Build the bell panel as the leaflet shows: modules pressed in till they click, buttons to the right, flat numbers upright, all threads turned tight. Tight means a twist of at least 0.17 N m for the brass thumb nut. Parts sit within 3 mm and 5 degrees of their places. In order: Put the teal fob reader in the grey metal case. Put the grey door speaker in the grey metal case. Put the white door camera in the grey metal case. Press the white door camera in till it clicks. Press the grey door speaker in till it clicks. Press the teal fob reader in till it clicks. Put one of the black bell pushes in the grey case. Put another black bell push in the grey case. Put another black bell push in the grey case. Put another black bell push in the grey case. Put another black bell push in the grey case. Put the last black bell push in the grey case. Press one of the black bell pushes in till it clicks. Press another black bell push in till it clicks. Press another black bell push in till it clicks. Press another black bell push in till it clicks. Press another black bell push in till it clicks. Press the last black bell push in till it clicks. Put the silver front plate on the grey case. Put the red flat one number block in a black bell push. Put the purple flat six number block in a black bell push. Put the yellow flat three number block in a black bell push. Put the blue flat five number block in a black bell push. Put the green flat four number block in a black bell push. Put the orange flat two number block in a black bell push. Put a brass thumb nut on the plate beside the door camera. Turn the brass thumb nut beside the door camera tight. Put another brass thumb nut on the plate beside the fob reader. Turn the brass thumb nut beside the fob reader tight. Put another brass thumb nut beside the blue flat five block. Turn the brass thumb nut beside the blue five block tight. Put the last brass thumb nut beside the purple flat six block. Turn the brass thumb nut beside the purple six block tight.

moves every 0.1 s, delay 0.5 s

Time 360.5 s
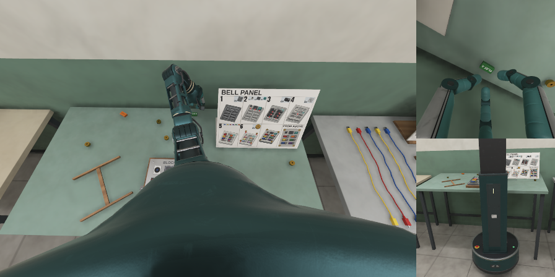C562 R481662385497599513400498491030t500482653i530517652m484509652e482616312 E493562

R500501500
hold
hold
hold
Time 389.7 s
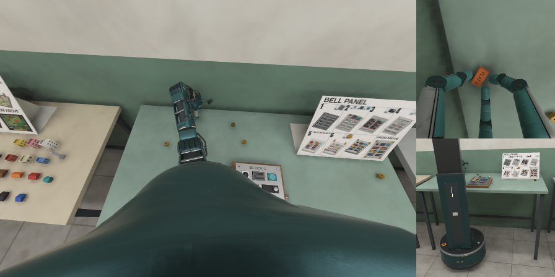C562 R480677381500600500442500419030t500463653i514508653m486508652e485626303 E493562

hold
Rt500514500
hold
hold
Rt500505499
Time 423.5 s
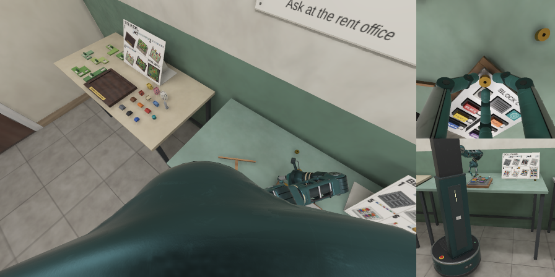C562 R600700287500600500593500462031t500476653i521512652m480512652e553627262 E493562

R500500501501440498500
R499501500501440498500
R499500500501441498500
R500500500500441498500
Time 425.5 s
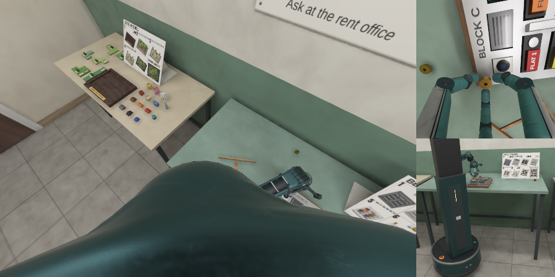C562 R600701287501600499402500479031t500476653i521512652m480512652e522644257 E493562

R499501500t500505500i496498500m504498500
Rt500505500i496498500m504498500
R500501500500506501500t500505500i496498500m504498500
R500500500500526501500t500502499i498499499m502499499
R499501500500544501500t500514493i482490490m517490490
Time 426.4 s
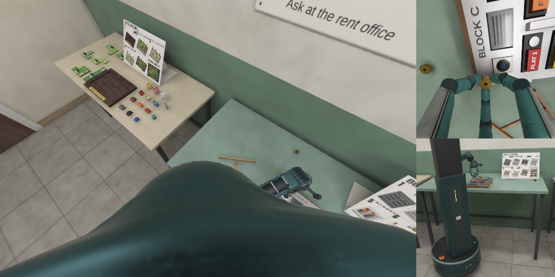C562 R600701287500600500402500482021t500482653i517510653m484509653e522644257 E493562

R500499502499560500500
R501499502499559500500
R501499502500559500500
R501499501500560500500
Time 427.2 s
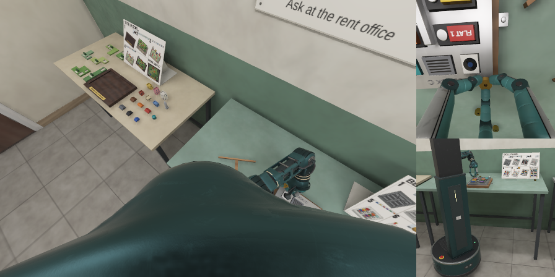C562 R600701287500600500481500598017t500484651i514508651m485509652e540633272 E493562

R501498500501560500500
R501498500501560500500
R501499499501560500500
R501499499502560500500
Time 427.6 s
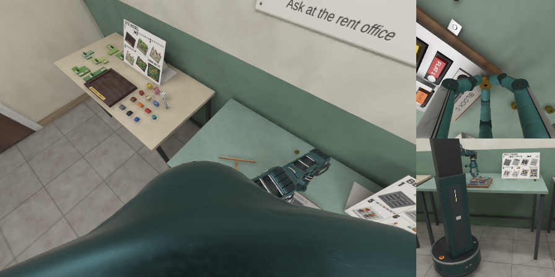C562 R600701287501600499561500579017t500484651i514508651m485509652e554622274 E493562

R501499499502560500500
R501499499501560500500i466481472m536479469
R500499499501560499500
R500499499501560499500
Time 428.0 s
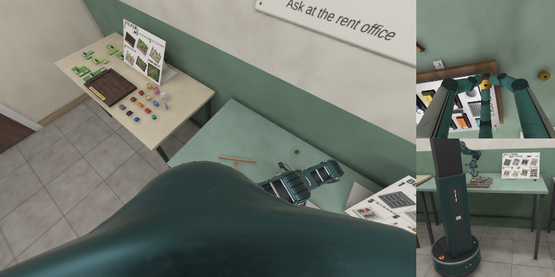C562 R599701287501600499600499507017t500484651i514508651m485509652e559619268 E493562

R500499499501560499500
R499499499501559499500
R499499499501560499500
R499499499500560499500
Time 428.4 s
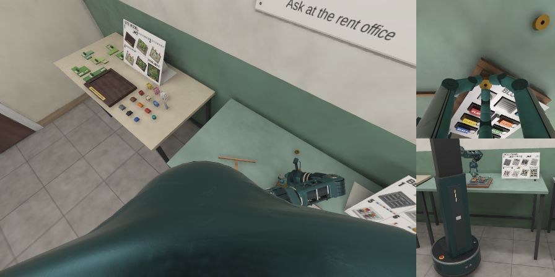C562 R600701287500600499571499430017t500484651i514508651m485509652e550630260 E493562

R499499499500558499500
R499499500500554498500i466482472m537478468
R499499500500537498500i466482472m537478468
R499499501500516498500i465482472m537478468
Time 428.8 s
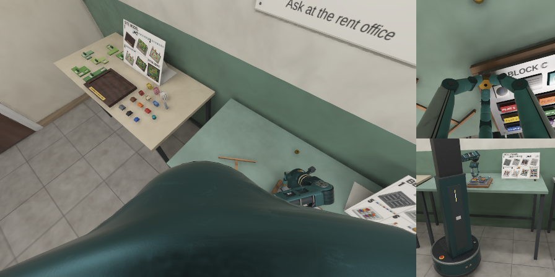C562 R600701287499600499494499400017t500484651i514508651m485509652e535640255 E493562

Ri465482472m537478468
Ri465482472m536478468
Rt500525484i469484477m532481474
Rt500511495i486493493m515491492
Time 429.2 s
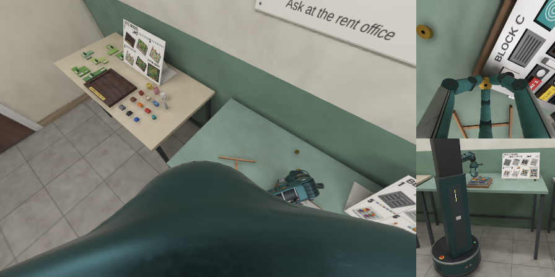C562 R600701287499600500423499436017t500484651i514508651m485509652e524644255 E493562

R499498501t500499500i500500501m500500501
R499497500t500499500i501500500m499500500
R500496500500498500500t500499499i501500499m499501499
R500496500500482500500t500499499i501500499m499501499
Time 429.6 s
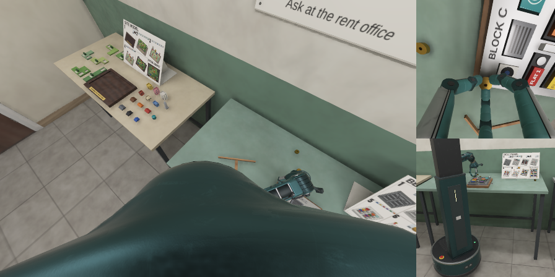C562 R600701287500600500415500448017t500484651i514508651m485509652e523644256 E493562

R500496501500462500500t500497499i502501499m497502499
R500498500500448500500i502501499m497502500
R501499500501443500500
R502499500501441501500t500498501i502501501
R501499500501440501500i502501501m499501501
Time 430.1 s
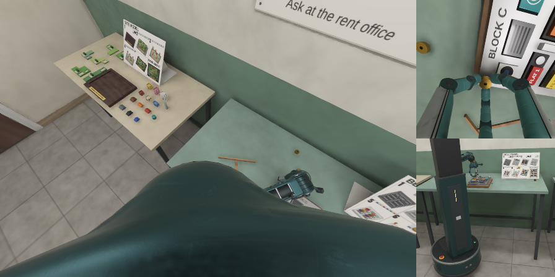C562 R600701287500600500415500447022t500481652i517510652m483510652e523644256 E493562

R501500500501441501500t500498501
R500500500500441500500
R500499500500441500500
R500499500500441501500
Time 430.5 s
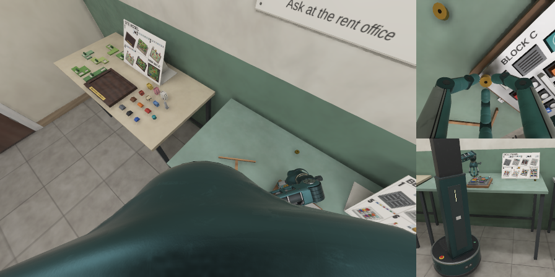C562 R600700287500600499465499406027t500478651i519511651m480511652e530642255 E493562

R501499500500441502500
R501499501499441503500
R500499501499441503500
R499499501500440501500
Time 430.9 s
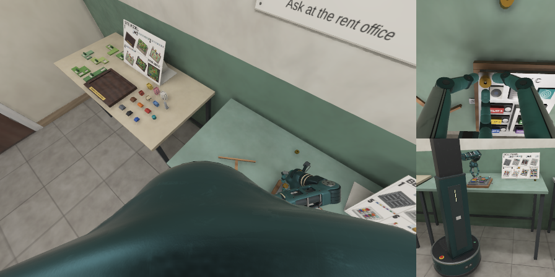C562 R600700287501600500547499412031t500476652i520512652m479512652e544635257 E493562

R499499500501440501500
R499500500501441501500
R500500500501441499500
R500501500501441497500
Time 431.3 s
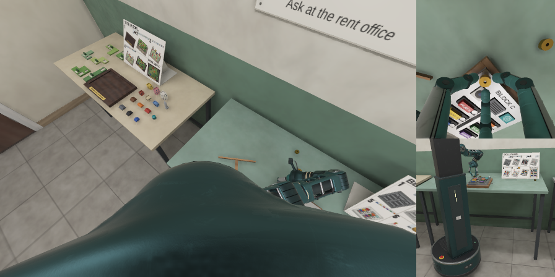C562 R600700288499600500597501477031t500476652i520512652m479512653e558622265 E493562

R499500500501441497500
R499500501500441498500
R499501500500441499500
R500501500500441500500
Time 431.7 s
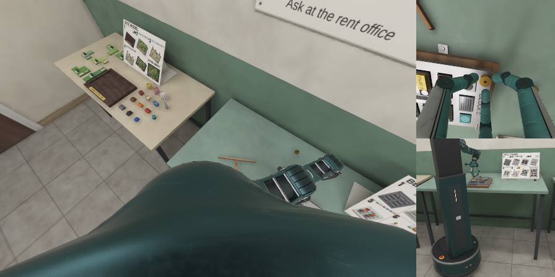C562 R600699287497600500581502558031t500476652i520512652m479512653e561615274 E493562

R499500500500440500500
R499500500500441499500
R499501499501441499500
R499501499501441499500
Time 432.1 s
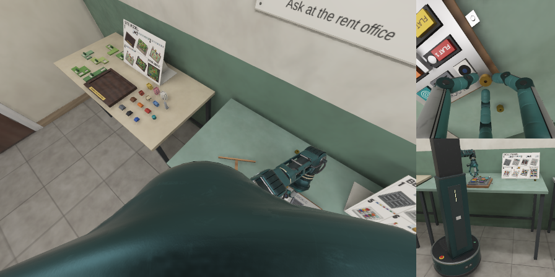C562 R600699288500600500511500599031t500476652i520512652m479512653e546629273 E493562

R500501499501442499500
R500504500501444500500
R501504500501455499500
R501503501501476499500
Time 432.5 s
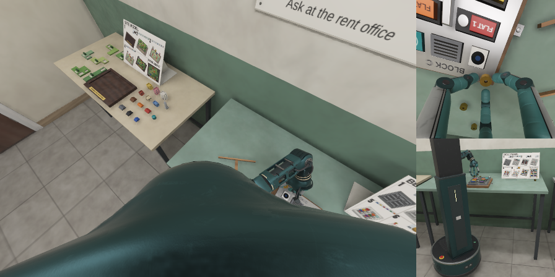C562 R600700288499600500432499574031t500476652i520512652m479512653e532639267 E493562

hold
hold
hold
Rt500505500i497498501m504497500
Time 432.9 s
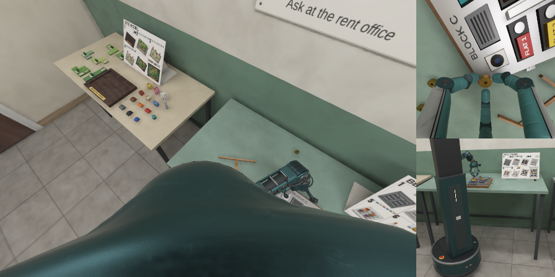C562 R600700287499600499400499500031t500476652i520512652m479512653e523644259 E493562

R500500499
Rt500505500i496498500m505497500
R500500500500504500500t500505500i495497500m505497500
R499500500500522500500t500505500i495497500m501500500
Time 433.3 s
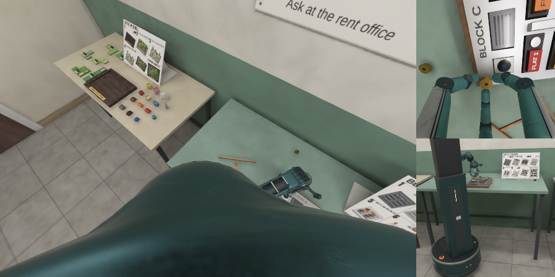C562 R600701288500600500402500479031t500476652i520512652m479512653e522644257 E493562

R499500500500541501500t500503499i496498498m505497498
R500501500500553501500t500515492i481489488m520488488
R500501501499558500500t500526484i468482475m533481475
R500500501499559500500t500531479i463479467m538478467
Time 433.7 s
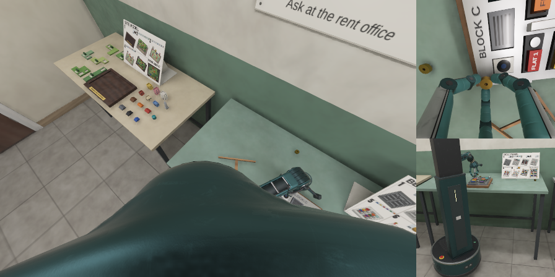C562 R600701287500600500402500479023t500481652i517510653m483510653e522644257 E493562

R499500500499559500500i463479468m536479469
R499499500499560500500t500529481
R499499501499560500500
R500499501500559501500
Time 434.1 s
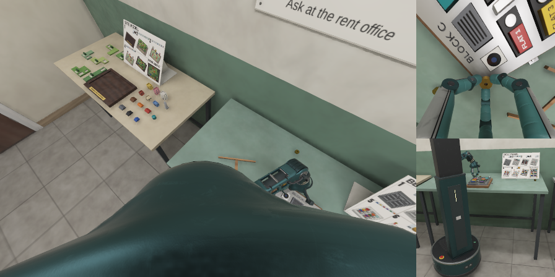C562 R600701287499600501407499537018t500484652i515509652m485509652e525643261 E493562

R500499501500559501500
R500499501500559500500
R500499502500559500500
R500499502501559500500
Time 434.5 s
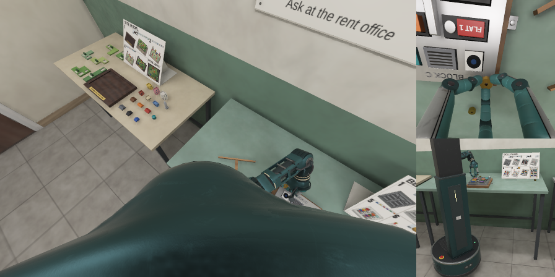C562 R600702287500600500467500594016t500485651i515509652m486508652e536636269 E493562

R501499502501560500500
R501499502501560500500
R501499502501560500500
R502499501501560500500
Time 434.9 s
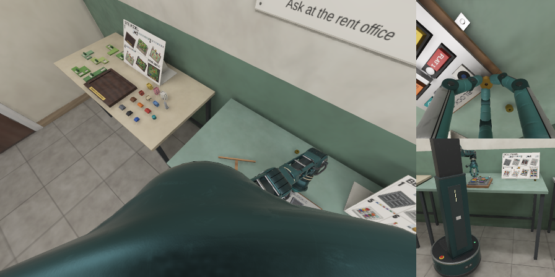C562 R600702287501600500548500588016t500484651i515509652m486508652e550625274 E493562

R502499501502559500500
R502499501501559499500
R502499501501559499500
R502499500501560499500
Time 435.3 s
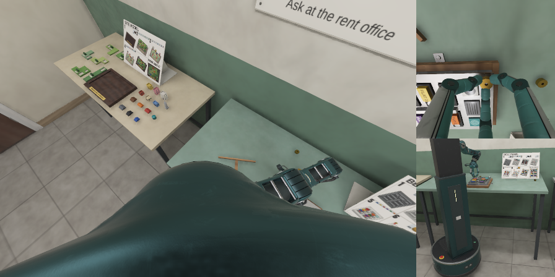C562 R599702287500600499598500521016t500484651i515509652m486508652e560617271 E493562

R502499500501560499500i463478468m535480471
R501500500500560499500
R501500500500560499500
R501500499500560499500
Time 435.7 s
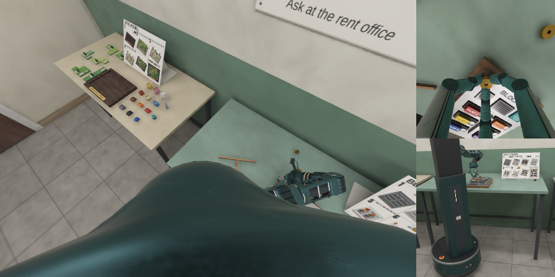C562 R599702287500600499581500441016t500484651i515509652m486508652e554626262 E493562

R501500499500559499500
R500500499500557499500
R500500499500555499500
R500499499500541499500
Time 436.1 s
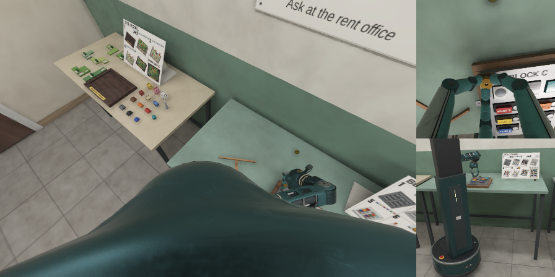C562 R600702287499600499509499400016t500485651i515509652m486508652e540637256 E493562

R500499499500520499500
Rt500526483i466479471m533482474
Rt500523486i469481476m530484479
Rt500521488i472482479m527486482
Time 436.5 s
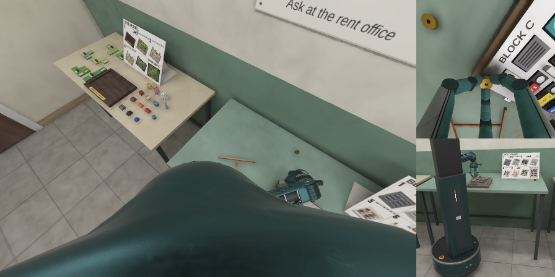C562 R600702287499600500433499426016t500484651i515509652m486508652e527643255 E493562

Rt500510495i485491492m514493493
Rt500500499i499500500m501500500
R500499499t500499500i501500500m499500500
Rt500499500i501501500
Rt500499499i501501499m499500499
Rt500498499i502501499m498501499
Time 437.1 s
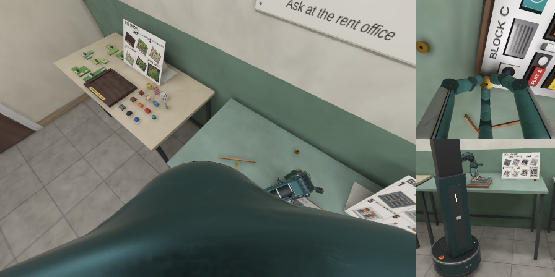C562 R600701287500600500415500447018t500483652i516509652m485509652e523644255 E493562

Rt500495500i504502500m496502499
Rt500495501m495503500
Rt500497501m497502500
hold
R500499501
R500497500
R500496500500487500500
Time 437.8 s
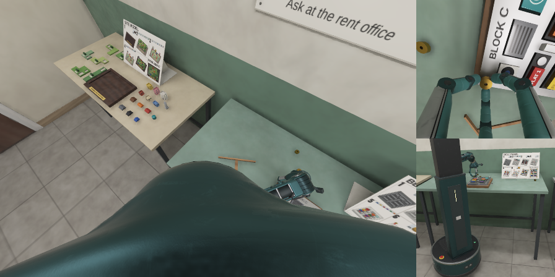C562 R600701287500600500415500447026t500479651i519511652m482511652e523644255 E493562

R499497499500467500500
R500498500500451500500
R501499500500444500500
R501499500500441500500
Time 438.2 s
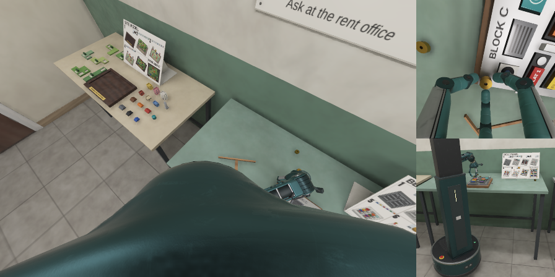C562 R600701288500600500415500447032t500476652i521512653m479512652e523644256 E493562

R501499500501440500500
R501499500501440501500
R500500500500441501500
R500500500500441501500
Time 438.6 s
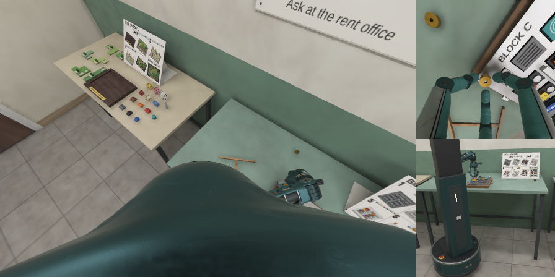C562 R600700287500600500451500413032t500476652i521512653m479512652e526643255 E493562

R500500500500441501500
R500499501500441501500
R500499501500441502500
R500499501499441502500
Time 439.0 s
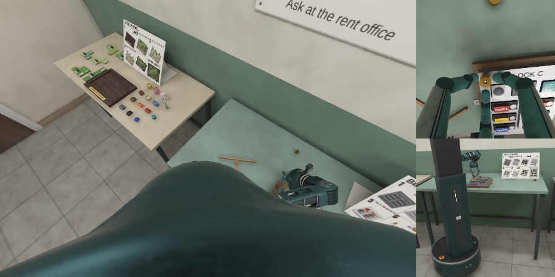C562 R600700287500600500534500406032t500476652i521512653m479512652e539637256 E493562

R500499500500441501500
R500499500500441501500
R500499500500440501500
R500500501501440500500
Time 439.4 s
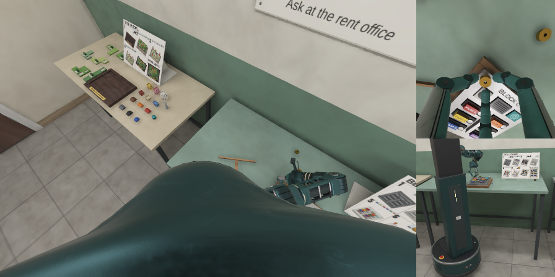C562 R600700287500600500593500463032t500476652i521512653m479512652e553627262 E493562

R499501501501441498500
R499500500501441497500
R499500500500441498500
R499501500500441499500
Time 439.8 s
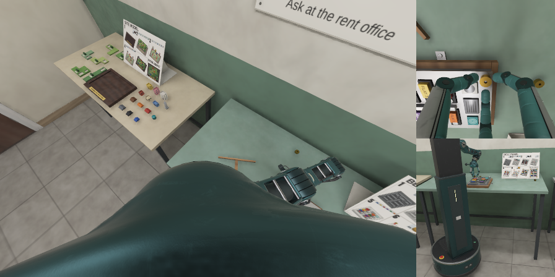C562 R600700287498600500589502545032t500476652i521512653m479512652e561615271 E493562

R500501500500441499500
R500501500500441499500
R500500500500441499500
R499500500500440500500
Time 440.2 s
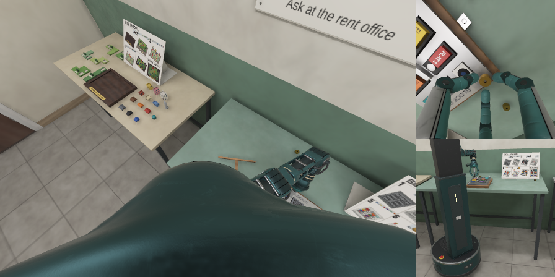C562 R600700287499600501526500597032t500476652i521512653m479512652e550625274 E493562

R499500499501440500500
R499501499501442500500
R500504500501444499500
R501505500501452499500
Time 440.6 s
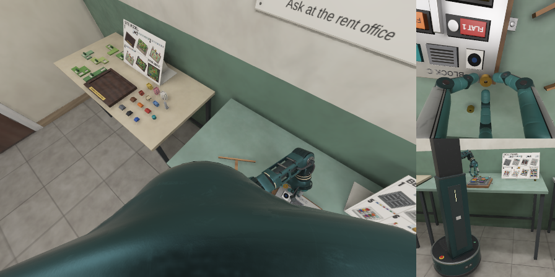C562 R600700288499600500445500583032t500476652i521512653m479512652e536636269 E493562

R501503500501472499500
hold
R500500501501499500500
R500500500501500500500
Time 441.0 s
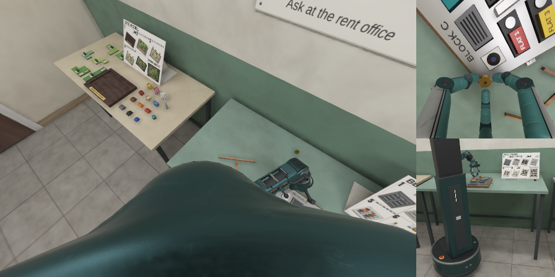C562 R600700287499600499401499514032t500476652i521512653m479512652e525643261 E493562

hold
hold
Rt500503500i496498500m502499500
R499500500t500504500m503498500
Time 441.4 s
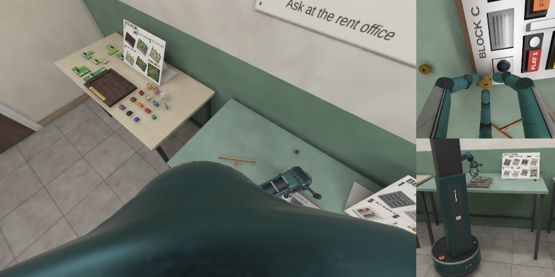C562 R600701287500600499402500480032t500476652i521512653m479512652e522644257 E493562

Rt500504500i495497500
Rt500504500i495497500m503498500
Rt500504501i495497500m503498501
Rt500499500i500500499m503498500
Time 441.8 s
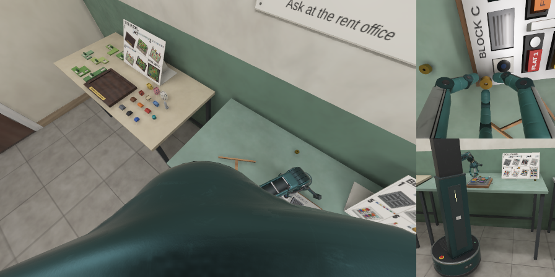C562 R600701287500600500402500479032t500476652i521512653m479512652e522644257 E493562

Rt500499500m504498500
Rt500504499i495497498m503498499
Rt500516493i480489490m516491491
Rt500524488i471483482m525485483
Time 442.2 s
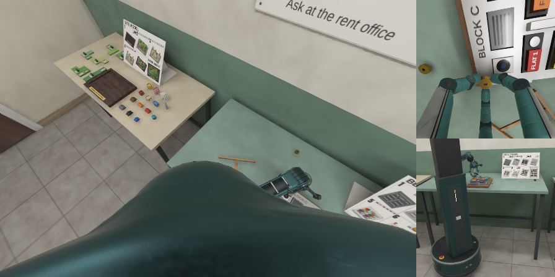C562 R600701287500600500402500480023t500481653i517510653m482510652e522644257 E493562

Rt500525486i469482478m529484479
R500500501t500527484i467481474m532482475
R499500501500506500500t500528483i466480473m534481473
R499500501500526500500t500526484i467481475m532482475
R499500501500544501500t500529481i464480470m535480470
